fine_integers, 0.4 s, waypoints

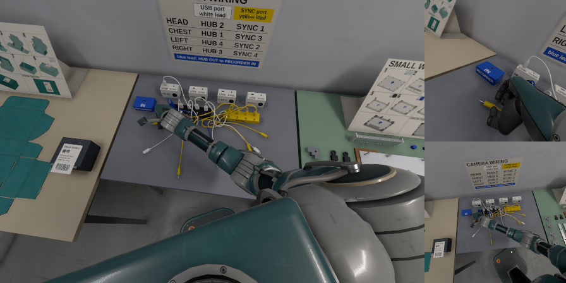R 594 77 15, 13 35 -93, 99 -9 10, 8, tips 18 30 107, 18 63 108, 7 43 74, -10 40 66, -22 39 59. Base. Head -18 65. Camera 111 -20 741, 39 -13 -91, -31 -95 0
59436,7736,1491,-21358,-19954,-5035,809,1753,3014,10683,1765,6339,10786,661,4307,7409,-1022,3997,6583,-2151,3911,5943,0,0,0,-3165,11423

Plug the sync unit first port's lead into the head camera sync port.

59523,7984,-169,-21403,-20052,-5079,814,1703,2965,10699,1744,6311,10781,620,4320,7379,-1026,4000,6574,-2071,3917,5952,-7,5,0,-3161,11422
